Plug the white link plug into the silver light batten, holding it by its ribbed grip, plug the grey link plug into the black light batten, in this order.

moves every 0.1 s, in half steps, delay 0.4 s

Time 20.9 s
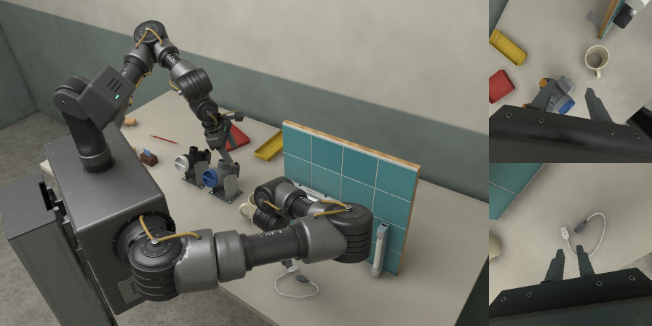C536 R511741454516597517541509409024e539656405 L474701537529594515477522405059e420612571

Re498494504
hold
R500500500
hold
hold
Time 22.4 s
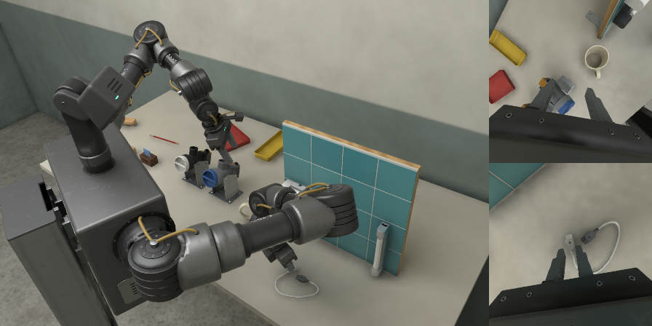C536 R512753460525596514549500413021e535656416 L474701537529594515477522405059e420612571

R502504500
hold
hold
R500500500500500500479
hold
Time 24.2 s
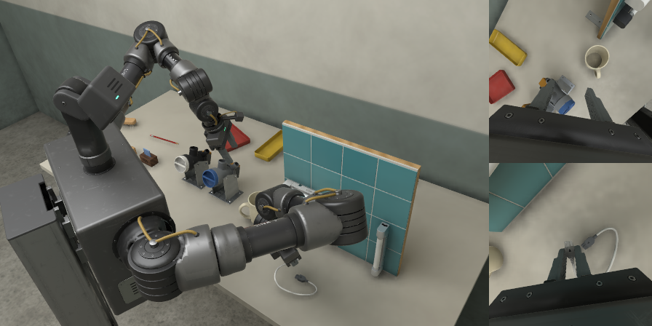C536 R517746460526593526539514409017e540652406 L474701537529594515477522405059e420613571

R524438486537534526500
R526442487535534528500
R528446487535534530500
R529454491533534530500e477506415
R529460493533534532500e476506425
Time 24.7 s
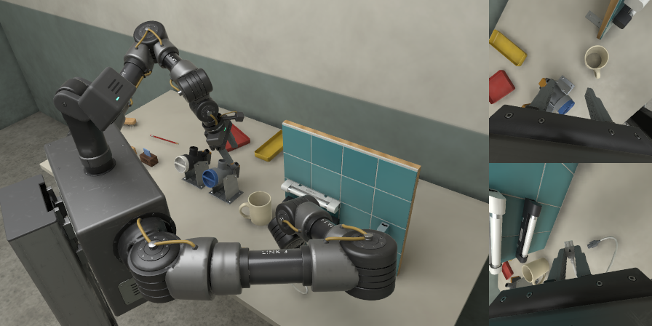C536 R524727455522583551506551414017e543649372 L474701537529594515477522405059e420613571

R533466496531536532500
R534474498531536532500
R536478500529536531500
R538482500529536531500
R538484502529536531500
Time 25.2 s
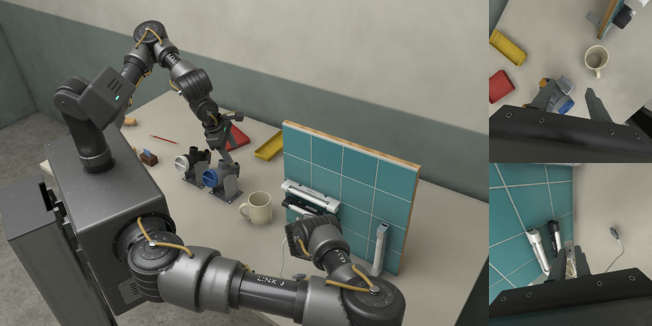C536 R531714453520571568466570438017e538650347 L474701537529594515477522405059e420612571

R538484502531538530500
R536482502531538530500
R536482500531536530500
R536484500531536530500
R534486502531536528500e495516493
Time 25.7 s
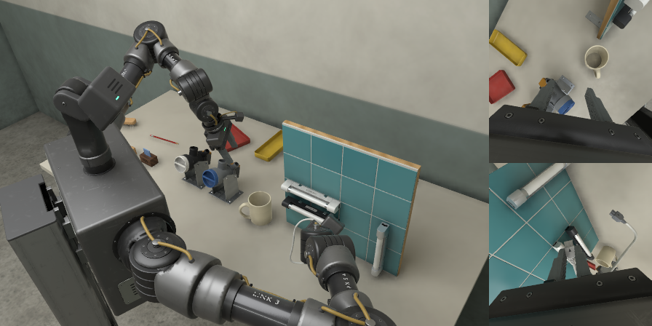C536 R541708453526558577430566473017e534655337 L474701537529594515477522405059e420612571

R534484502531538528500
R534484502533538528500 L500500500
R537488510533536528500
R544492523533536528500
R556496544533534526500
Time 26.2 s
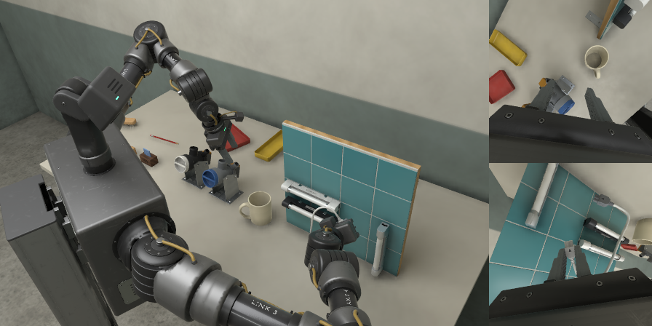C536 R550704453539545581413546516017e531660334 L474701537529594515477522405059e420612571

R569502554534532522500e523536569
R580506523525524515500
R584506483513514507500
R564502465
R537500472
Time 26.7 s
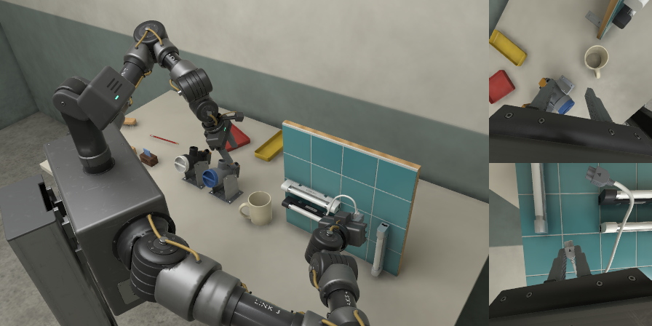C536 R562701458555533577417513554017e533666340 L474701536529594515477522405059e420612571

R516500486500500500500
R506500497
R502500500
hold
R500500498
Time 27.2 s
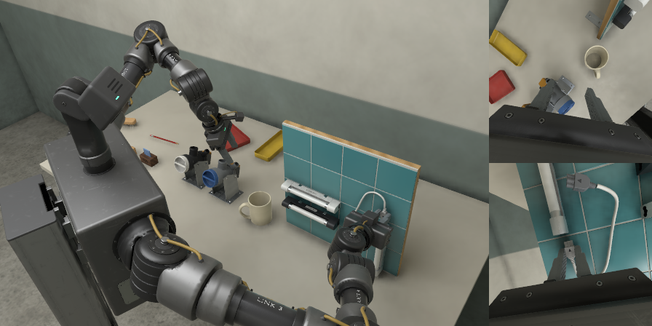C536 R578703457561528574423500564017e534668342 L474701537529594515477522405059e420612571

R500500498
hold
hold
hold
hold
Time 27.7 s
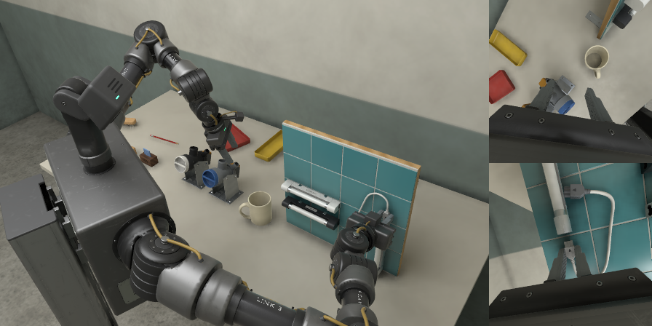C536 R580703456561529574423499564017e533668342 L474701537529594515477522405059e420612571

R500502500
R504506502
R506508505498500502500
R504510504
R500510502
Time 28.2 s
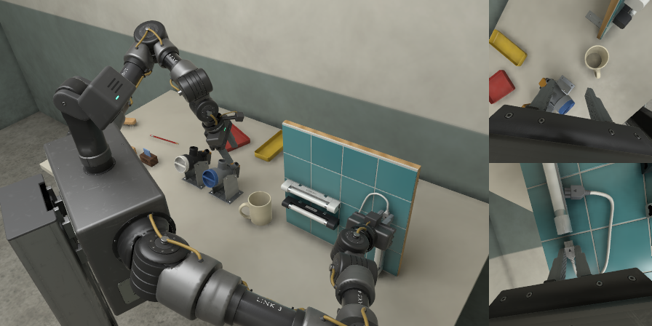C536 R580703456561529574423500564017e533668342 L474701537529594515477522405059e420612571

R500512502
R502512502
R502514502
R502514502
R502514502
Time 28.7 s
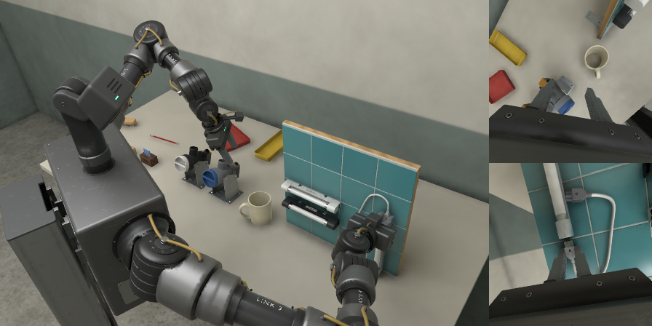C536 R580705457561530573423500564017e534669343 L474701537529594515477522405059e420612571

R502520502
R502524502
R502530502
R502534502
R502540502
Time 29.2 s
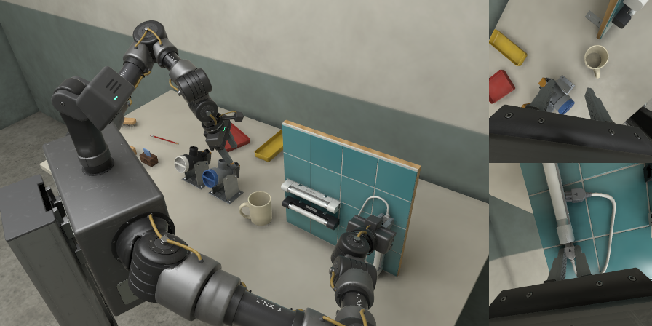C536 R580706457562528573423500564017e533670343 L473701536529594515477522405059e420612571

R502544502
R506504503500500502500
hold
hold
hold
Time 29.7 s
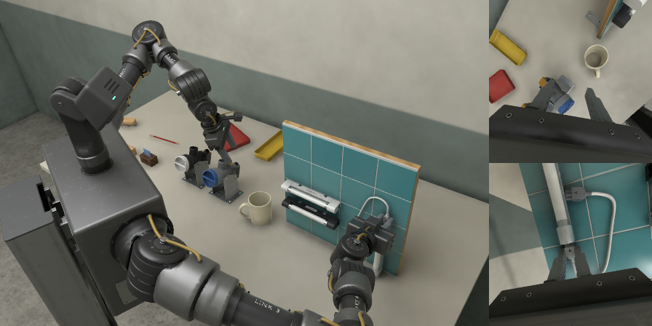C536 R580706457562526574424499565017e533672343 L473701536530594515477522405059e420612571

hold
hold
R506498503
R506496503
R506494503
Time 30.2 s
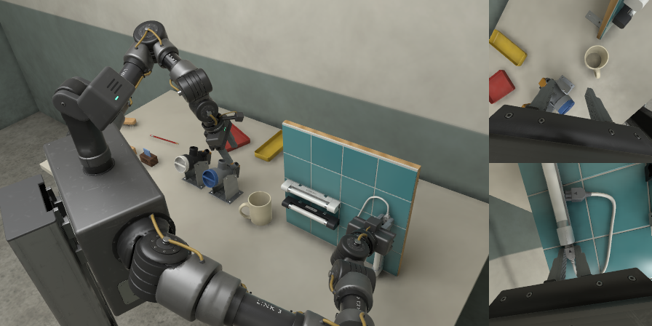C536 R580707457562526574423499564017e533672343 L474701536529594515477522405059e420612571

R506494503500500498500
hold
hold
R504492504498500500500
R503490506496500502500
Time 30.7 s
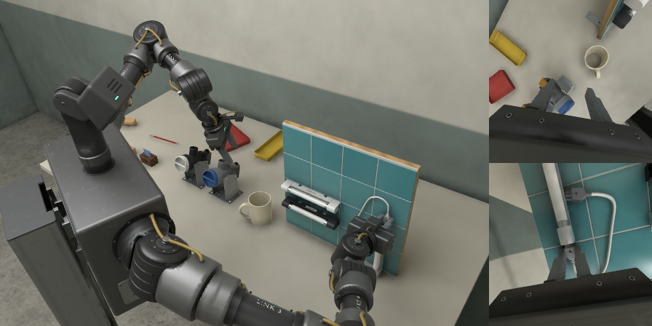C536 R580707457562527574423499564017e533672343 L474701537529594515477522405059e420612571

R503492506496500502500
R503498506
R503502506
R503506506
R503510506
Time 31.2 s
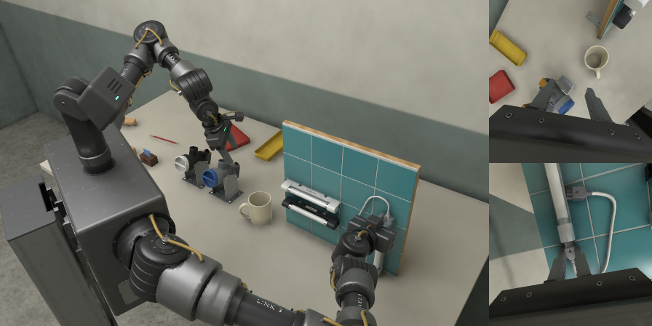C536 R581706457562529573423500564017e533670342 L474701536529594515477522405059e420612571

R503512506
R503510506
hold
hold
R504510504
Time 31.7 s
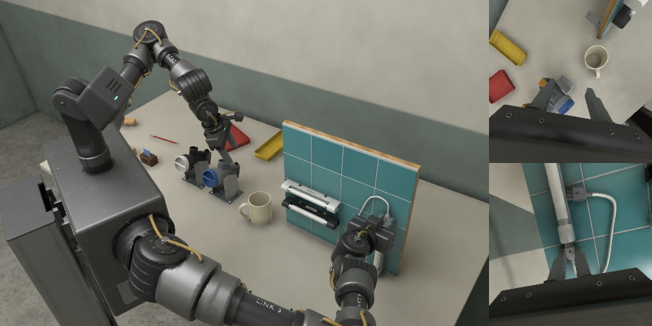C536 R580706457562529573423500564017e533671343 L474701536529594515477522405059e420612571

R504514504
R506518503
R506524503498500502500
R506528505
R506534505
R506538505
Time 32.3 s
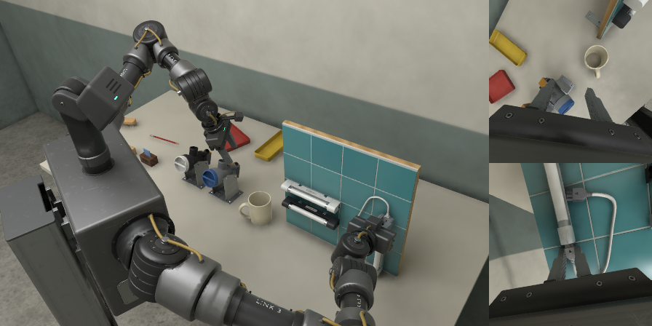C536 R580707457562528573423500564017e533671343 L473701536529594515477522405059e420612571

R506506503500500500500
R506506503496500504500
hold
hold
hold
